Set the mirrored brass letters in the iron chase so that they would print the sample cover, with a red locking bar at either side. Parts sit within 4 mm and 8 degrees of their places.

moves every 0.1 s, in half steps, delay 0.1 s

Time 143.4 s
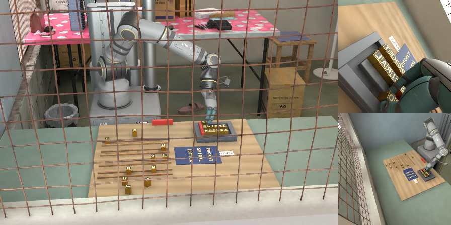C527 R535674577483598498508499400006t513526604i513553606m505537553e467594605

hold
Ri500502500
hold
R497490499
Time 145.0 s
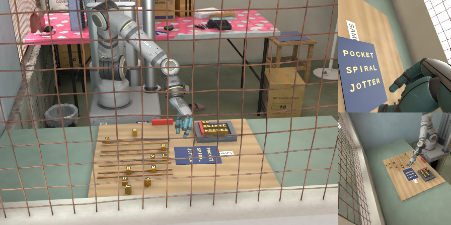C527 R509665538484596478560491420013t512521604i513558605m505536561e444585610

R413498376490448510500m500501501
R413498376490448510500
R413498376490448510500
R413498376489448513500
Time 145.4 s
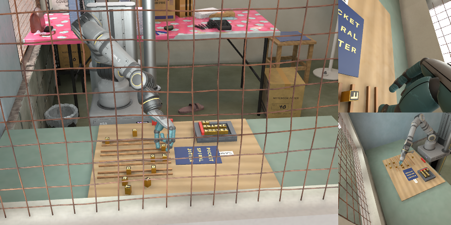C527 R494665516487594468582492443013t512521604i513558605m505537562e429593599

R411498377489448513500
R415506384490452515500
R425522399491458512500
R441536420492466511500
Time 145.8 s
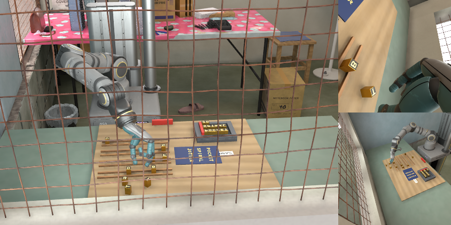C527 R479665495491591459595496470013t512521604i513558605m505537562e414616586

R458546443495474507500
R474540464497484506500
R488526482
hold
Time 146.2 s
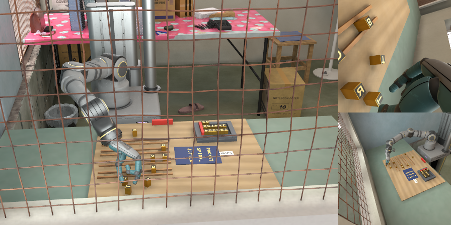C527 R472672485494589456599499485013t512521604i513558605m505537562e417630579

hold
hold
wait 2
R498512501
R499524503t500501500i499498500
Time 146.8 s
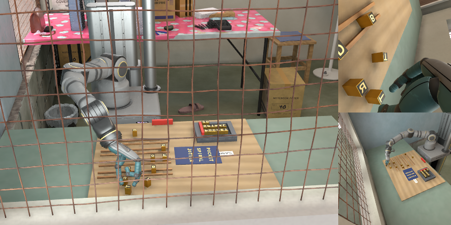C527 R472673485493589455599500485013t512521604i513558605m505537562e418631579

R499524503t500503500i500496499
R500514500t500501500i500498500
R500506500t500504500i500495500
R500504500
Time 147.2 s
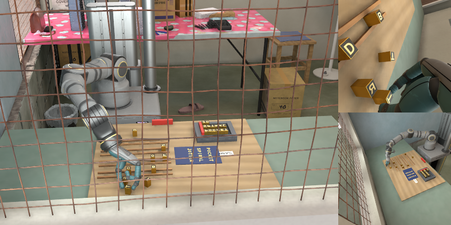C527 R472676485493589455599500485010t513523604i513556605m505537562e417632579

Rt500503500i500495500
Rt500503500i501495500
Rt500501500i500498499
Rt501506498i501493497m500500499
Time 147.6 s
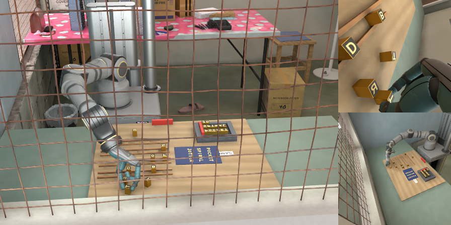C527 R472677485493589455599500485006t513526604i513552606m505537562e417632579

R500498500t501511497i502489496m500500497
R500490500t501513496i502488496
R500468500m500500497
R502446504500498500500t501513496i502488496m500500497e502486504
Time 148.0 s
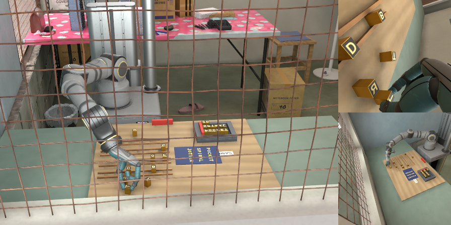C527 R472677485493589455599500485004t513526604i513550605m506537560e418632579

R514436522497488499500
R529442546497476499500m500500497
R552462579496456500500
R569482604496442500500
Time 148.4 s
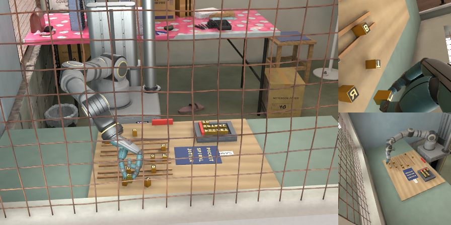C527 R475667488496589454600500491004t513527604i514550605m506537557e416629580

R581496620494432501500m500500498
R585500625494430501500
R586500626495428503500e495516498
R587500624495428503500t502513496m500501498e507518492
